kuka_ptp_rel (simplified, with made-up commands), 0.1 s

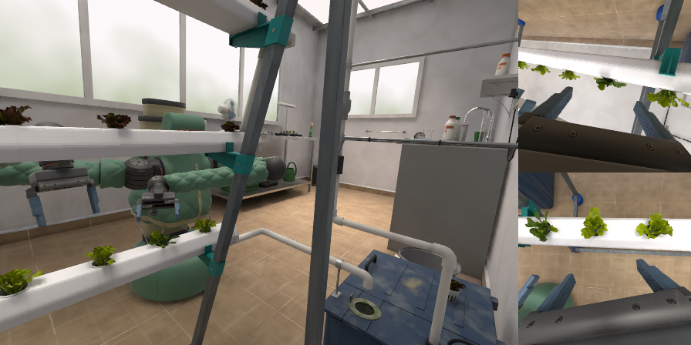R joints 71 103 -50 126 102 -84 11, 509 -578 318, 33 9 -94, 26 -97 0, 110. L joints 98 -6 -95 124 22 -100 -76, 499 -342 258, 86 -41 -29, 43 90 -1, 110. Torso joints 130. Camera 1261 -688 549, -66 74 -16, 74 67 5

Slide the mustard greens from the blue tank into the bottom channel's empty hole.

L: PTP_REL {A1 0.00, A2 -0.01, A3 0.00, A4 0.04, A5 0.01, A6 -0.05, A7 0.02}
